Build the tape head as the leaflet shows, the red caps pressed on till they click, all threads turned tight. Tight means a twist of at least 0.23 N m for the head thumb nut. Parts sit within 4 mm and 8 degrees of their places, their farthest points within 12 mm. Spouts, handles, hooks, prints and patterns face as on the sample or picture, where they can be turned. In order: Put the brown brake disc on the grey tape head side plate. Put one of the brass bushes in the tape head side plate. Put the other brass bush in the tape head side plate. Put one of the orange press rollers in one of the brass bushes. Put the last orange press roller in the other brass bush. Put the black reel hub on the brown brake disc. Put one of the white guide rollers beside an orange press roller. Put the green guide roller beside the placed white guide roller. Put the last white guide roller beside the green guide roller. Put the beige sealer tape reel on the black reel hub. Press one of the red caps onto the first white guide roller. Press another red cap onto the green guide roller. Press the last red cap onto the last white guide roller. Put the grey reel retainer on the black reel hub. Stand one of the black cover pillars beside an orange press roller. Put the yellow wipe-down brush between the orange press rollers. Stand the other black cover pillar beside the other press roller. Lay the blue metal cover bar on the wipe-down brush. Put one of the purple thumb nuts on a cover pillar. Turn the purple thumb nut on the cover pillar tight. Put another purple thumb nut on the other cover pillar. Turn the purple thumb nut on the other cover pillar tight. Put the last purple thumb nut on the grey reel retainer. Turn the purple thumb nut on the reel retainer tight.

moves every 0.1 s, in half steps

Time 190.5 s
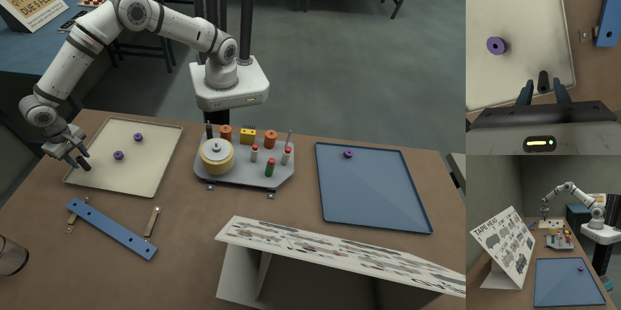C553 R369667365500600500463500407040e427567422

hold
hold
hold
hold
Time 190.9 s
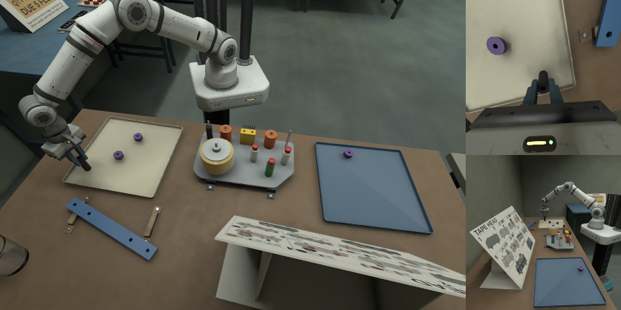C553 R369667364500600500463500407020e427567422

hold
hold
R500484500
R502464500
R516440504
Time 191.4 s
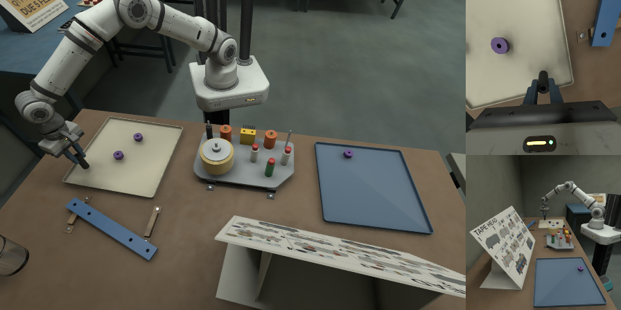C553 R369664364500600500463500407020e428565423

R534430506
R562434506
R590448511
R604464514500502498500
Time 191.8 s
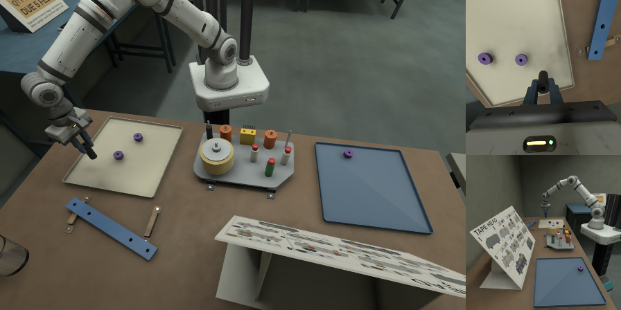C553 R384650366499600500463500407020e438553428

R609474515
R610480514500502498500
R610482514
R610484514500502500500
